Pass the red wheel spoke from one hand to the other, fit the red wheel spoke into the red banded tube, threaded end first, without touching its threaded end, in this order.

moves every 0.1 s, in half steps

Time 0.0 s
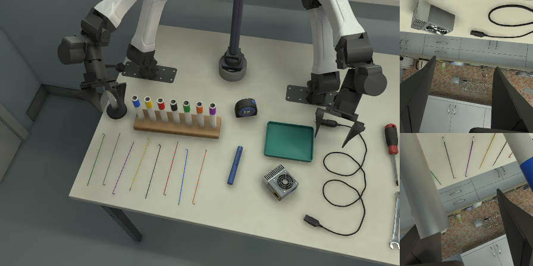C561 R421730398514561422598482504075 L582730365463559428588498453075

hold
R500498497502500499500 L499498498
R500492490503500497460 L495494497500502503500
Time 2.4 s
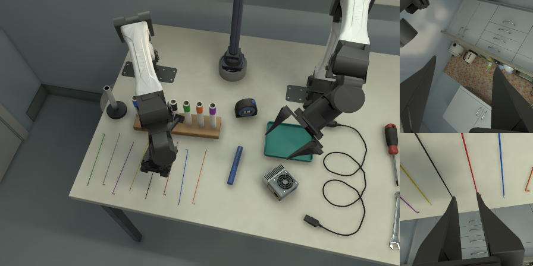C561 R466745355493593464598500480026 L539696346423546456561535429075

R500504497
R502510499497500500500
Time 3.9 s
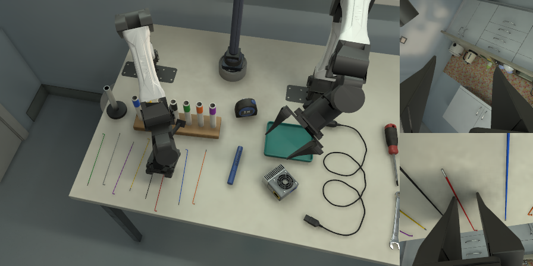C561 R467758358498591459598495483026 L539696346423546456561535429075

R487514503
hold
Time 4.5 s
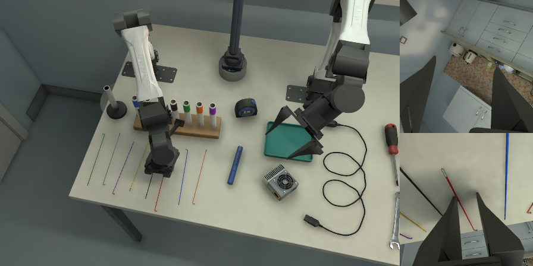C561 R467758358501591459598492484026 L539696346423546456561535429075

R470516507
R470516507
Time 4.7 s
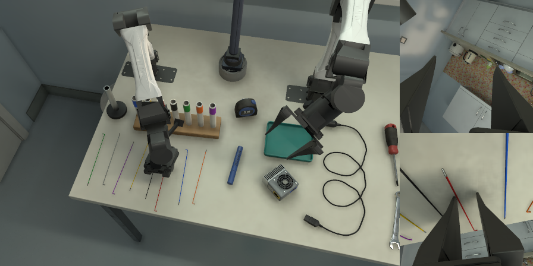C561 R467758358502591458598490484026 L539696346423546456561535429075

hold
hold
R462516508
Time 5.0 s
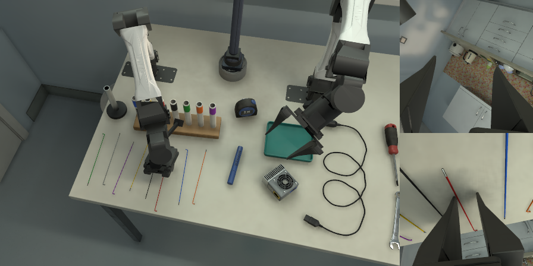C561 R467758358503591459598490484026 L539696346423546456561535429075

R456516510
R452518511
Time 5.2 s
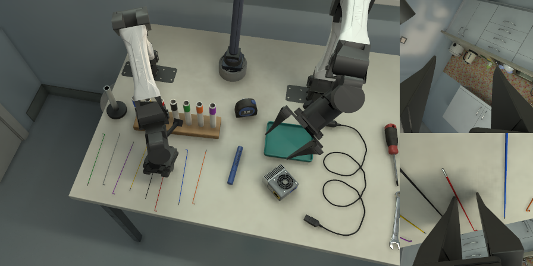C561 R466758358505591458598488484026 L539696346423546456561535429075

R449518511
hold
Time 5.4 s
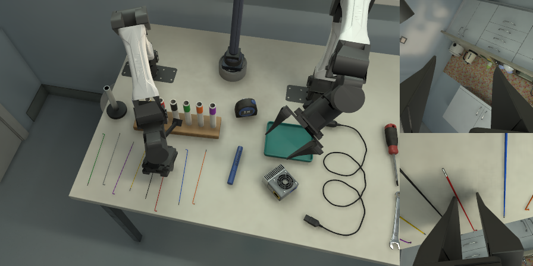C561 R466758358507590458598486484026 L539696346423546456561535429075

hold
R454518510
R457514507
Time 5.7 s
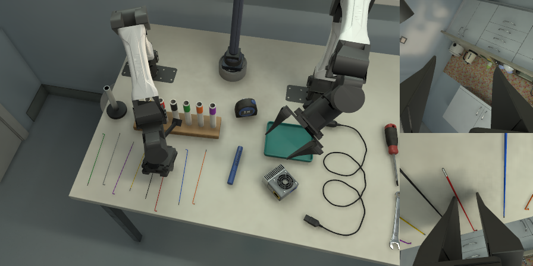C561 R466758358507590458598485484026 L539696346423546456561535429075

R466502500503500526500
R475492489500498526500
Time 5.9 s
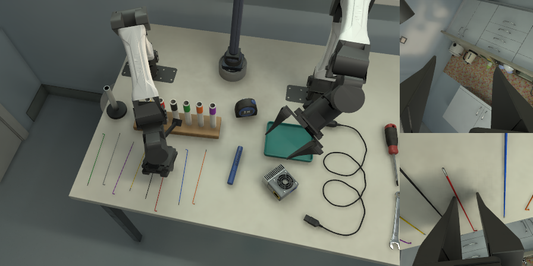C561 R466758358505591459598487484026 L539696346423546456561535429075

R479488468
R489490452499496511500
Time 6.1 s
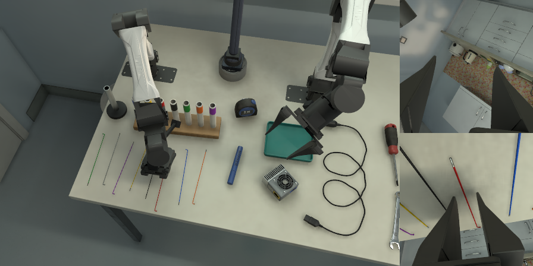C561 R464757356499591458599494485026 L539696346423546456561535429075

R490504454
R489518465
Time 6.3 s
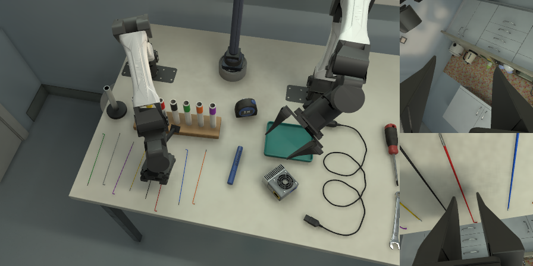C561 R464756351499591458599495486026 L539696346423546456561535429075

R491524479
R493520488
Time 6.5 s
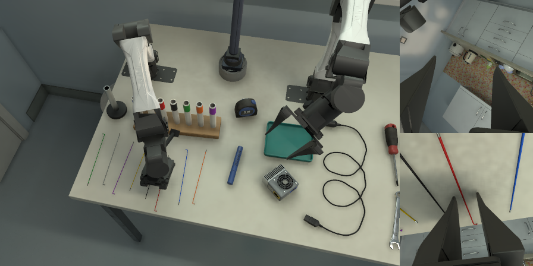C561 R463758349498591459599495486026 L539696346423546456561535429075

R495516491
R495516491
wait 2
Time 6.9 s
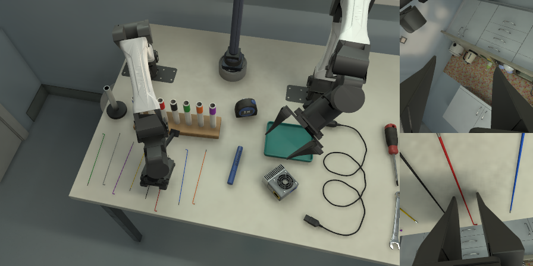C561 R463759349498591459599496486026 L539696346423546456561535429075

R494514489497500503474
hold
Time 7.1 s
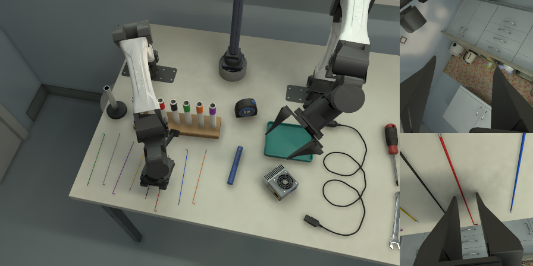C561 R462759349497591459599497486015 L539696346423546456561535429075

hold
hold
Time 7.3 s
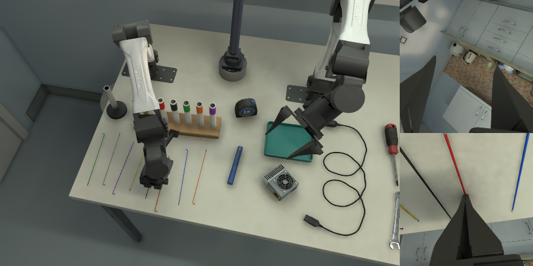C561 R463759349497591459599497486000 L539696346423546456561535429075

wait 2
R499508493 L494496499
R499498493 L486492499501502504500
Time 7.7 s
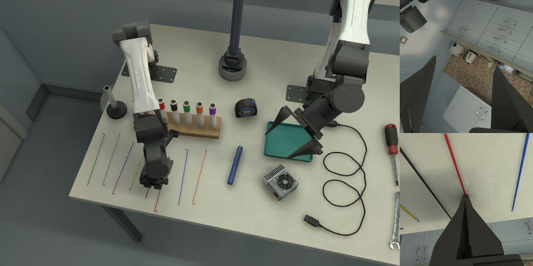C561 R463758349497591459599497486000 L539696346423546456561536429075

R502474493494498499500 L468486493504506507500
R505444493490496498500 L450478490506510511465
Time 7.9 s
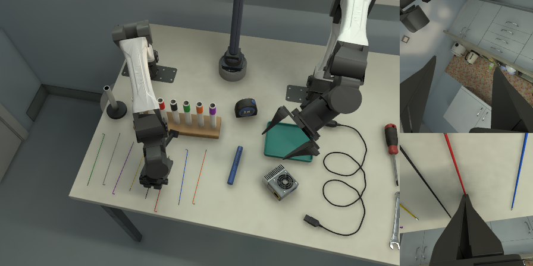C561 R463756348498590457599496486000 L536695345421544458559538429075

R512414495481490495500 L434470490509514514500
R520400496471486493500 L425466495509516514500
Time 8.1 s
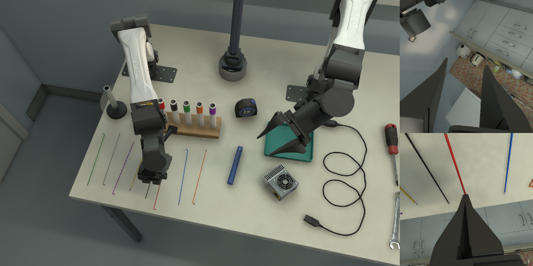C561 R464748348501587451599494490000 L529692345417542463554542427040

R525394505464482491500 L421466498510516512500
R529394513461480491500 L419468500512516514500
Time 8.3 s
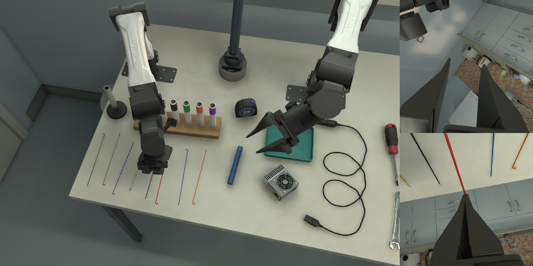C561 R466738348506581442599490496000 L522689344414540469549546426040

R528394518460480492500 L420470504513516513500
R529394520458480490500 L420474507513518513500
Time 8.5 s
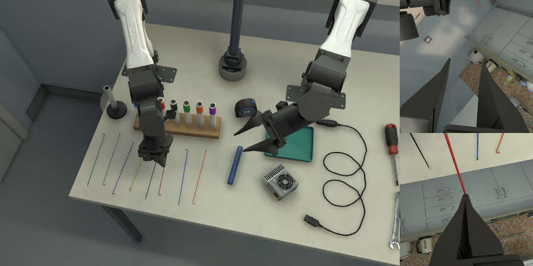C561 R469728350512573432599488504000 L515686345411538475543551425040

R526396525457480492500 L420474510512518511500
R524400529458480493500 L421478514513518510500
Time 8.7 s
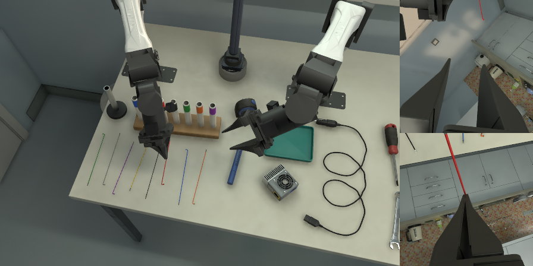C561 R471719353518563424598486511000 L507684346408535481537555425040

R521402537458480493500 L422478518513518510500
R520406540458480493500 L423482523513518510500
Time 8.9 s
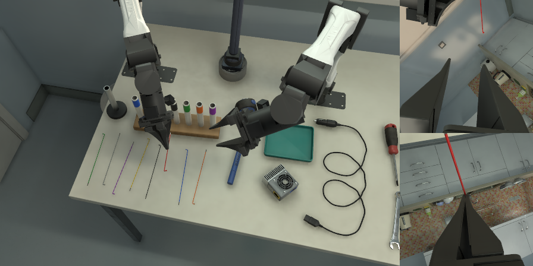C561 R473710356524552418597486519000 L500682347407533488531559426040

R517410546458482493500 L424486524515518508500
R513416544459484495500 L427488524515516508500
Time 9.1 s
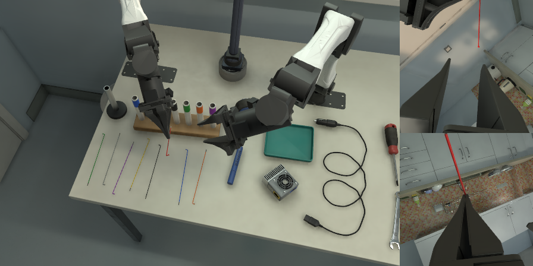C561 R474702361529541413596487526000 L493681349405531494525563427040

R509436536468486496500 L443490522511512507500
R506456526477490498500 L460492518507510505500
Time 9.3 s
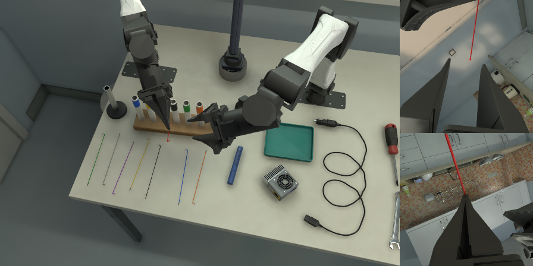C561 R475697364533532411594489531000 L488680351404530499522566428040

R504476515 L478494511504506502500
hold
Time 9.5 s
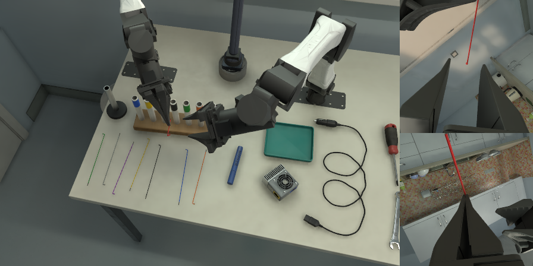C561 R475695365534530411594489532000 L487680352404529500520566428040

hold
R503496500497498500500
hold
L498502501
L496504501
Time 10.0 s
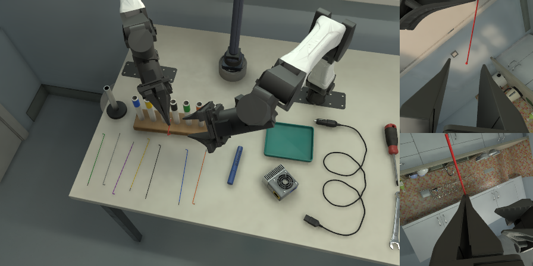C561 R475695365534529411594489532000 L486680352404529500520566428040

L490510500503500500500
L472520500
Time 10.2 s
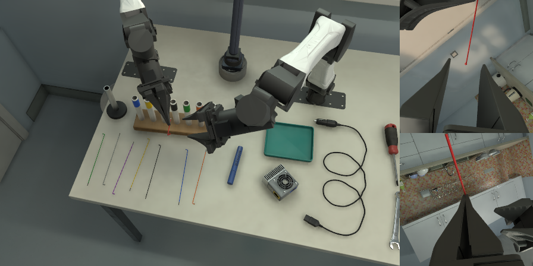C561 R475695365534529411594489532000 L486680352404529501520567428040

L455528499503500500500
L446530498
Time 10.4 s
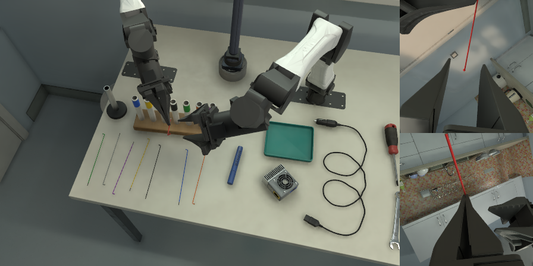C561 R475695365534529411594489532000 L482683352404529501519567429040

L449526498
L460516499
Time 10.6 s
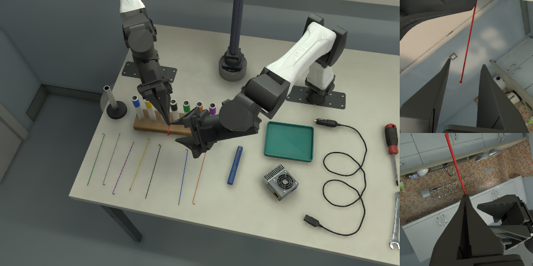C561 R475695365534529411594489532000 L477685352404529502519568429040

L473510499
hold
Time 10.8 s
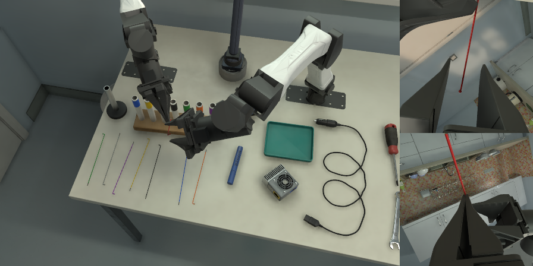C561 R475695365534529411594489532000 L475686353404529502519568429040

L493500498
L497498497501498502500
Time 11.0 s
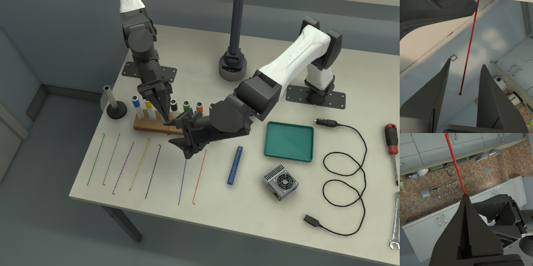C561 R475695365534529411594489532000 L474686353404529502519568429040

hold
hold
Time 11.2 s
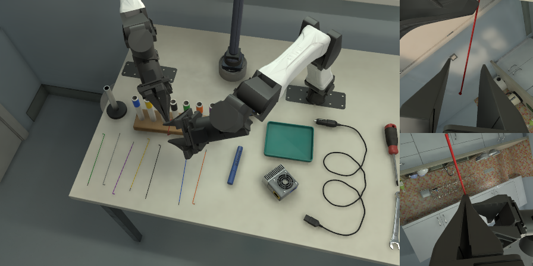C561 R475695365534529411594489532000 L474686353404529502519568429040

hold
L499500498500498500460
L497498500
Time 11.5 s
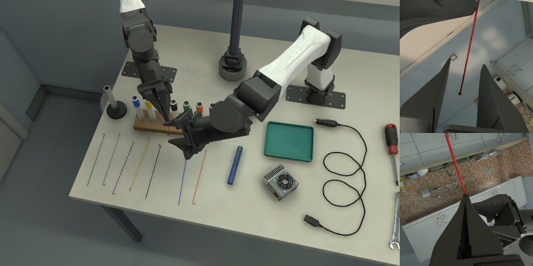C561 R475695365534529411594489532000 L474686353404529502519568429040

hold
hold
